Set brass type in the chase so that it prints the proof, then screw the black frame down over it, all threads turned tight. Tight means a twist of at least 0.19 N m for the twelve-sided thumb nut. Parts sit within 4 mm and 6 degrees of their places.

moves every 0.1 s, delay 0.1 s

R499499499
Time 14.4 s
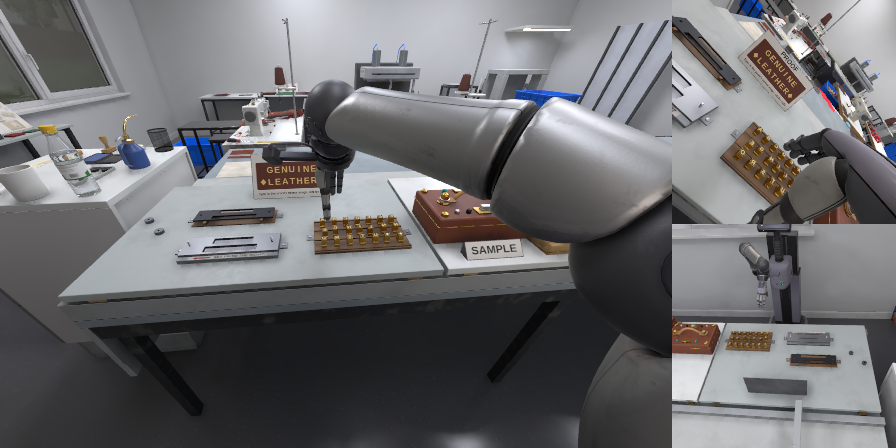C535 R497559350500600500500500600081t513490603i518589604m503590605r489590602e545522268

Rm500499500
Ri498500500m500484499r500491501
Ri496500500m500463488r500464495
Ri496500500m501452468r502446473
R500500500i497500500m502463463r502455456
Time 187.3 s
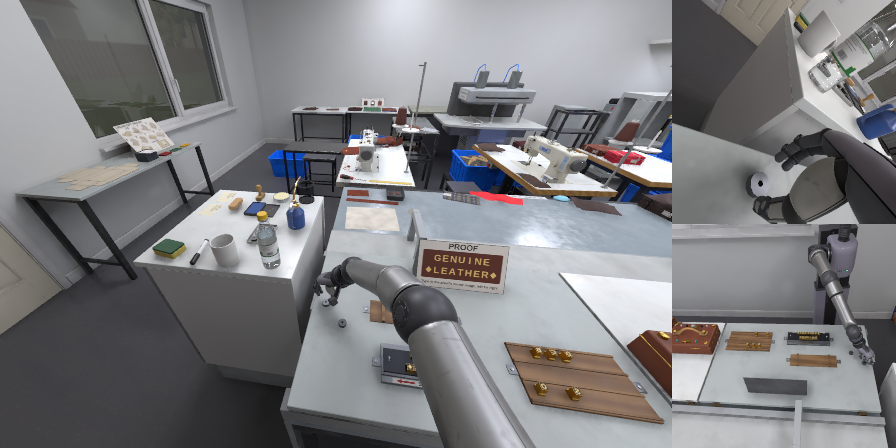C535 R493661374500600500425500566040t513513605i520566605m505566605r492534556e533580300

R499514499
R499517499t500505500i500495500m500495500
R499515499t500505500i500495500m500495500
R500509499t500505500i500495500m500495500
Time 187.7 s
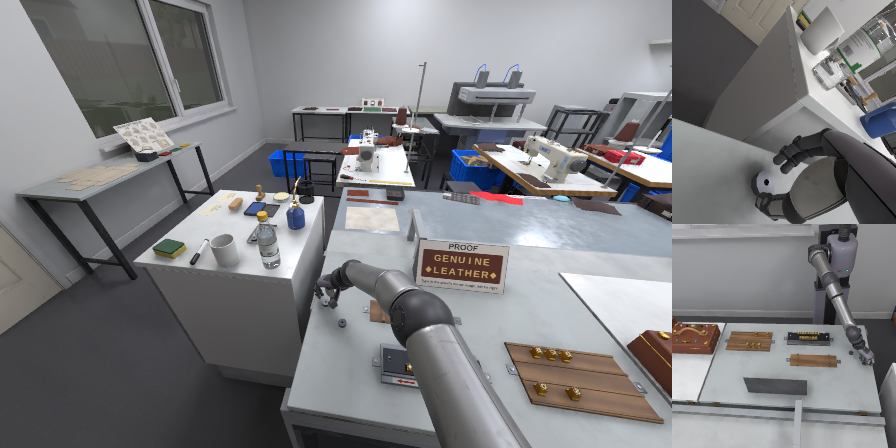C535 R492665374500600500425500566030t513518605i520561605m505561605r492534556e533585300

Rt500505500i500495500m500495500
R500501499t500505500i500495500m500495500
Rt500505500i500495500m500495500
Rt500502499i500499499m500499499
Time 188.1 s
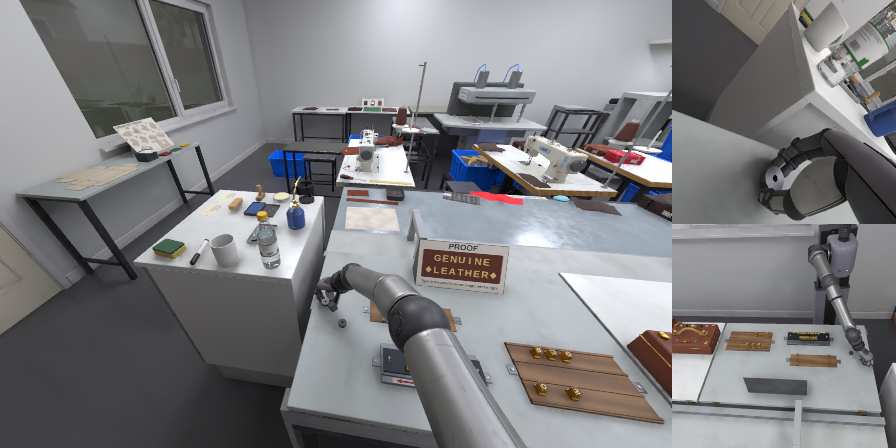C535 R492666374500600500425500566021t513522605i520555606m505555606r492534556e532586300

Rt500507498i500498499m500498499r500500499
R499500499500499500500t501511497i499496499m500496498r500500497
Rt501512497i499495499m500495498
Rt501512497i499494499m500494498
R500497499501499500500r500500498
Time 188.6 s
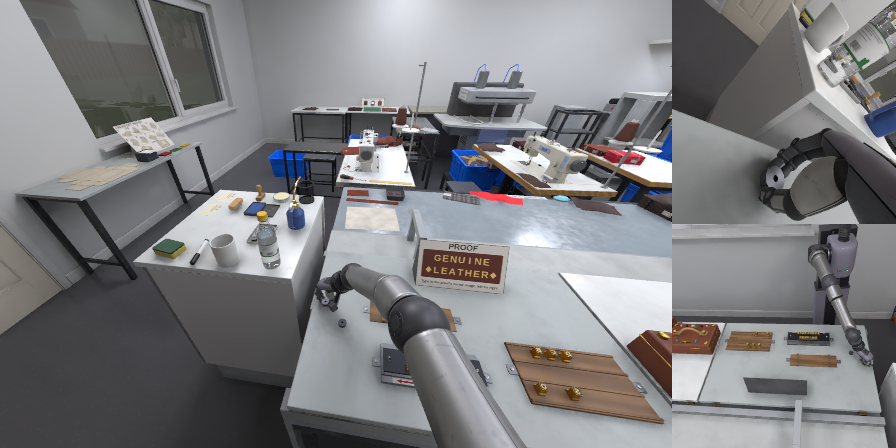C535 R492667374500600500424500565019t513523604i520555605m506555605r492534553e532586300

R500485499501496500500r500500498
R501471498500490500500r500500498
R509463489500475500500
R519464478500459500500m499494498r500500498
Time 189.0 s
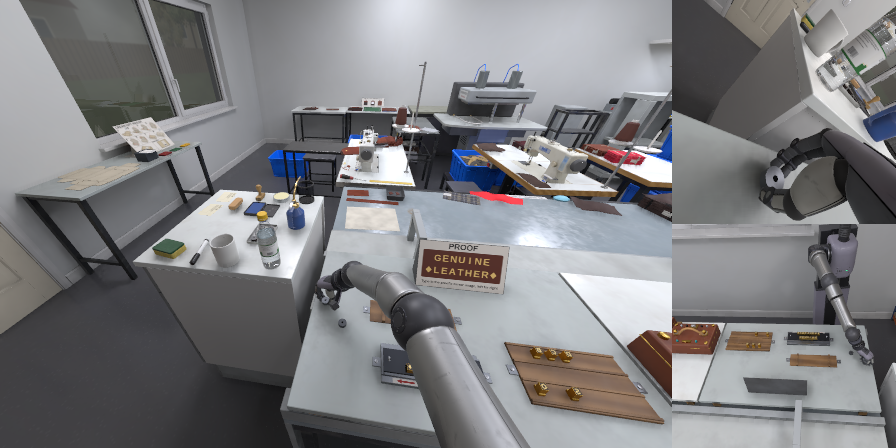C535 R493662374500600500420500560019t513523604i520555606m506555605r492534551e535581300

R529474467500448500500
R536485460500442500500
R539493455500440500500r500501498
R541497453500440500500
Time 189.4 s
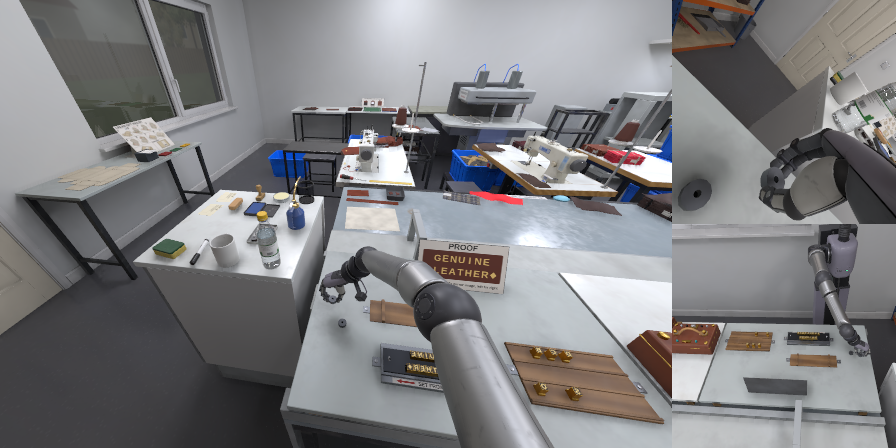C535 R501654364501600500400501509018t513524604i520554605m505555605r492534549e544579300

R541498452499440500500
R541498452499440500500
R541499452499440500500r500501499
R542499452499440500500
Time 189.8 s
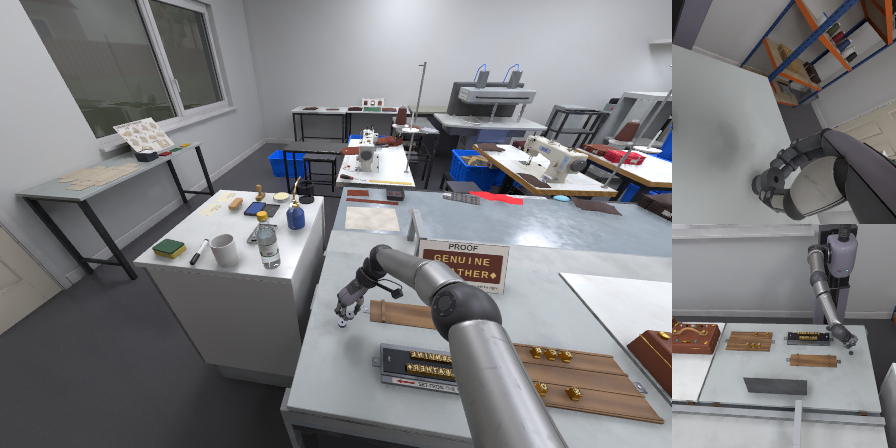C535 R514654350500600501416501446018t513524604i520554605m505555605r492535548e549577300

R542499453499440500500
R541499453499440499500
R539502455499446499500
R535504460499454499500e507474494
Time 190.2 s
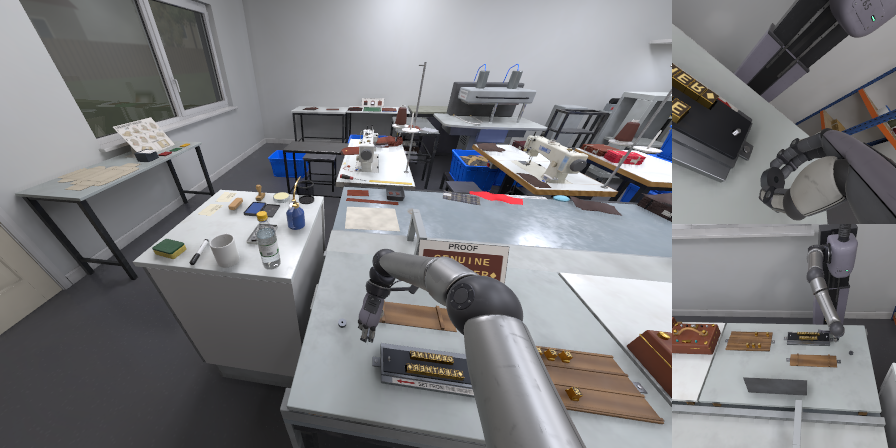C535 R528654335500600501467501406018t513524604i520554605m505555605r492536547e553570298

R525504471499469500500e505481495
R513502484499483500500e502490497
hold
hold
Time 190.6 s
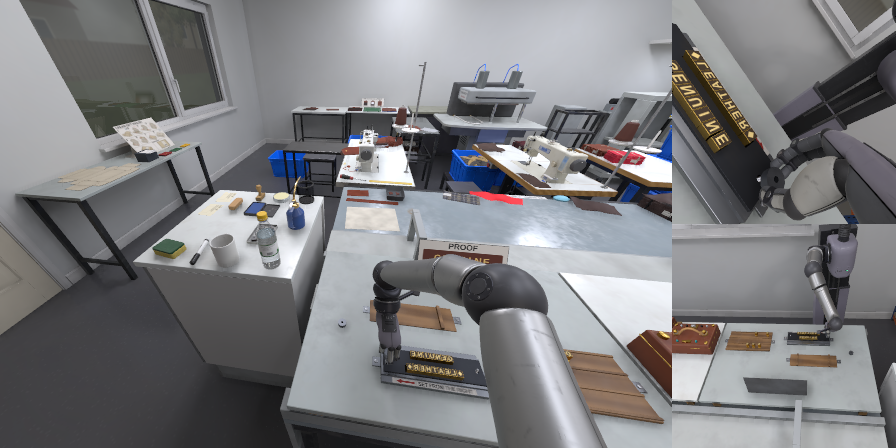C535 R535655326499600500500500400018t513524604i520554605m505555605r492536547e555565297

R500499499
hold
R500500498500500499500
R500502498
R499505498
